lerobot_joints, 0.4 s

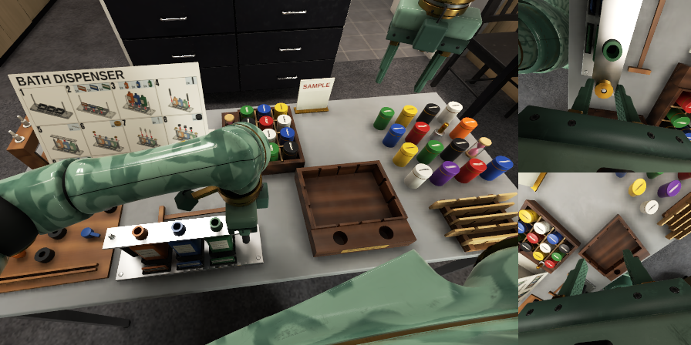R joints 132 78 -114 109 -121 119 -145, 416 -424 310, 1 1 -100, -71 -71 -1, 59. L joints 77 0 -89 102 108 -116 -148, 337 -74 131, 0 0 -100, 95 -30 0, 35. Torso joints 311. Base. Head -22 55. Camera 143 -27 585, 53 -21 -82, -38 -93 0
{"right_j1.pos": 131.9, "right_j2.pos": 78.4, "right_j3.pos": -113.6, "right_j4.pos": 109.2, "right_j5.pos": -120.9, "right_j6.pos": 118.7, "right_j7.pos": -145.1, "right_grip.pos": 54, "left_j1.pos": 76.9, "left_j2.pos": 0.4, "left_j3.pos": -89.4, "left_j4.pos": 101.8, "left_j5.pos": 107.9, "left_j6.pos": -116.2, "left_j7.pos": -148.5, "left_grip.pos": 32, "t1.pos": 310.5, "forward.pos": 0.0, "left.pos": 0.0, "turn_left.pos": 0.0, "pan.pos": -22.1, "tilt.pos": 55.4}

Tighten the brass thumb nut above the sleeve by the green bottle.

{"right_j1.pos": 132.0, "right_j2.pos": 78.4, "right_j3.pos": -113.6, "right_j4.pos": 109.2, "right_j5.pos": -120.9, "right_j6.pos": 118.7, "right_j7.pos": -145.1, "right_grip.pos": 54, "left_j1.pos": 80.8, "left_j2.pos": 0.3, "left_j3.pos": -92.5, "left_j4.pos": 101.8, "left_j5.pos": 108.5, "left_j6.pos": -111.2, "left_j7.pos": -119.9, "left_grip.pos": 32, "t1.pos": 310.5, "forward.pos": 0.0, "left.pos": -0.1, "turn_left.pos": 0.0, "pan.pos": -22.1, "tilt.pos": 55.4}
